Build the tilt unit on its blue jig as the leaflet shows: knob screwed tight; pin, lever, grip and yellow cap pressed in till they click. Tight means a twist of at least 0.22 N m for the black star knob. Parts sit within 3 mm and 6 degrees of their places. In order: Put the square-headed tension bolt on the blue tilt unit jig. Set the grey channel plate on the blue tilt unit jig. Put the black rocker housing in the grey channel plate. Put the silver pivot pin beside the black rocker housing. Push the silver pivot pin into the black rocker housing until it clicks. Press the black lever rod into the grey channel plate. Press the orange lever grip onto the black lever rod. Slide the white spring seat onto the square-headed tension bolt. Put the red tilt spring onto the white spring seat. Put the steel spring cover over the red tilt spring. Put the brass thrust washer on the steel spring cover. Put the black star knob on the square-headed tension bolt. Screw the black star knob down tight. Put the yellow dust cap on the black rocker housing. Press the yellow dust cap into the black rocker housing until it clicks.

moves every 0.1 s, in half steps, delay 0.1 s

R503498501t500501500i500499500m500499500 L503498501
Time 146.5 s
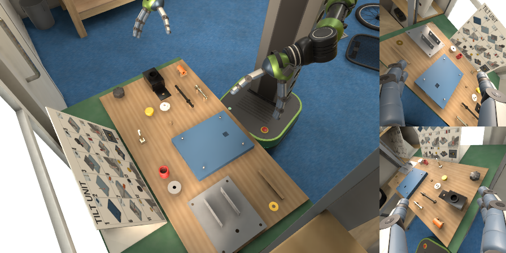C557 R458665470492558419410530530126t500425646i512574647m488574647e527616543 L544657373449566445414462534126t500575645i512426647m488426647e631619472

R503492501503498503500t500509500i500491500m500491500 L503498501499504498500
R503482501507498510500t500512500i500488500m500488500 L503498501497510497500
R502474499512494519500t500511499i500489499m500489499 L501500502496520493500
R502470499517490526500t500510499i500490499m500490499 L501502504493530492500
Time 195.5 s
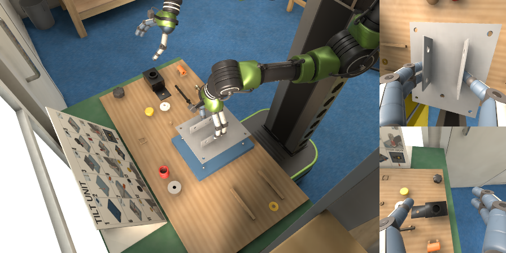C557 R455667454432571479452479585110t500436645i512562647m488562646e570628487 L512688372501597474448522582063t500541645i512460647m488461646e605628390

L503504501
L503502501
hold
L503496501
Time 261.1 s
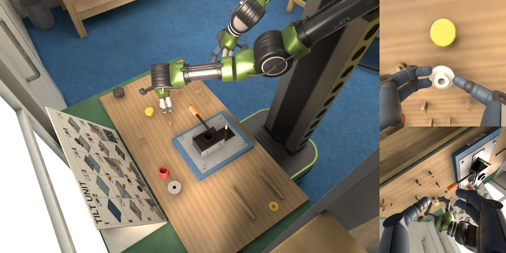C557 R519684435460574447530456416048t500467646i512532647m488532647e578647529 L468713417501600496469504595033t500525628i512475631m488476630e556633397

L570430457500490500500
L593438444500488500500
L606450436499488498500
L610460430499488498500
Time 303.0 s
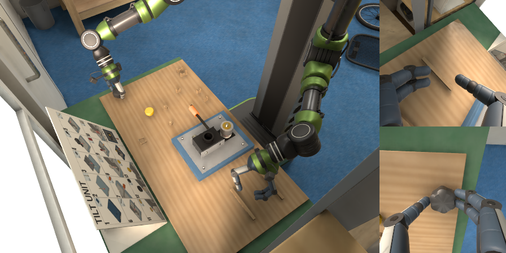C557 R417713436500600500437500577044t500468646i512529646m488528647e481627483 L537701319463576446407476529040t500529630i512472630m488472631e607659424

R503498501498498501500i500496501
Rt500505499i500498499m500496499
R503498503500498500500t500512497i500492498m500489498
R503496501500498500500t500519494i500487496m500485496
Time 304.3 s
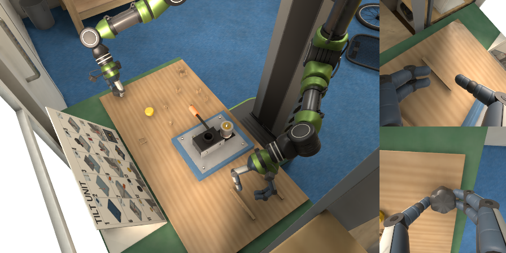C557 R417711436500600500436500577039t500471644i512527646m488527646e482628483 L537701319463576446407476529040t500529630i512472630m488472631e607659424

R503476501e497474499 L503478501e499478498
R503460501e497458497 L503460501e499462498
R503444501e499450498 L501446502e499452498
R503436503e502450499 L501436502e499448498
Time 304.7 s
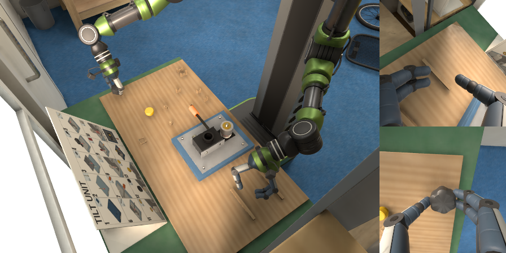C557 R417706436500600500436500577039t500471644i512527646m488527646e482625483 L537697319463576446407476529040t500529630i512472630m488472631e607656424

R503436503e500448500 L501436502e499448498
R503442501e497446499 L503442501e499448498
R503446501e497444497 L503448501e499448498
R503446501e497444497 L502448499e499448498
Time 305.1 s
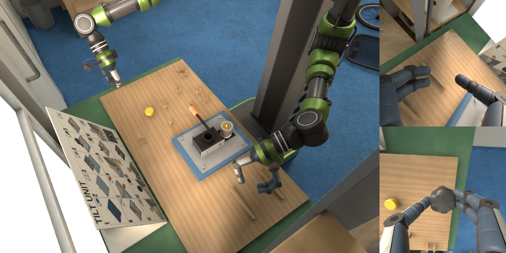C557 R417696436500600500436500577039t500471644i512527646m488527646e483617484 L537686319463576446407476529040t500529630i512472630m488472631e607647424

R503446501e497444499 L502446499e499448498
R503448501e497444497 L503448501e499448498
R503448501e497444497 L503448501e499450498
R503450501e495444497 L501452502e499450498
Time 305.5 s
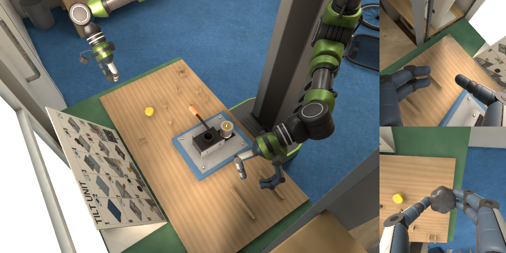C557 R417687436500600500436500577039t500471644i512527646m488527646e483608484 L537677319463576446407476529040t500529630i512472630m488472631e607638424

R503460501e492440496 L501462502e499450496
R503474501e490452495 L501476502e499464496
R503488501
hold
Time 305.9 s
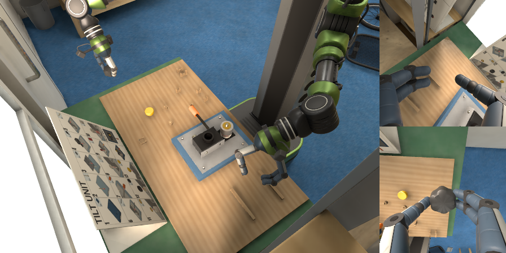C557 R417681436500600500436500577039t500471644i512527646m488527646e482599483 L537671319463576447407476529040t500529630i512472630m488472631e607629424

L502498499
hold
hold
R521496493500496500500
R541498483500492500500
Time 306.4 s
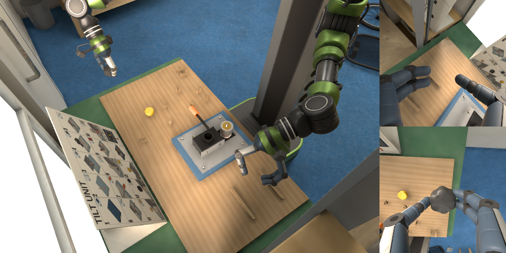C557 R417681436500600500436500576039t500471644i512527646m488527646e482598483 L537671319463576446407476529040t500529630i512472630m488472631e607629424

R570500468500488500500
R591498455500488500500
R609500445500488500500 L503498501
R616500441500488500500
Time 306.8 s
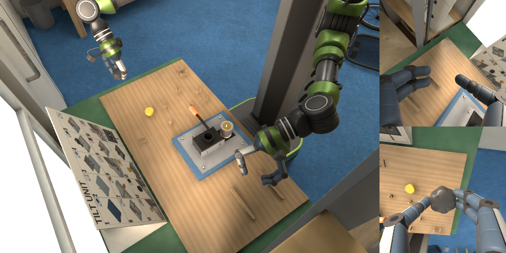C557 R429681430500600500431500572039t500471644i512527646m488527646e490606483 L537671319463576446407476529040t500529630i512472630m488472631e607629424

R619500440500488500500
R619500440500490500500
R621502439500490500500
R621502439500490500500
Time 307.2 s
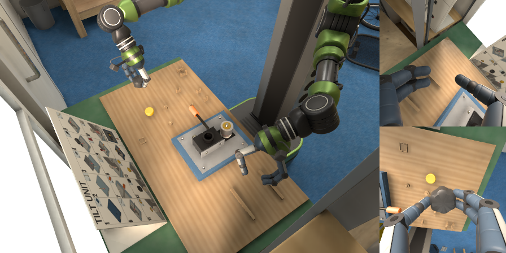C557 R450681420499600500426499567039t500471644i512527646m488527646e505615482 L537671319463576446407476529040t500529630i512472630m488472631e607629424

R621502439499490498500
R619502440499490498500
R619502440499490498500
R619502440498490501500
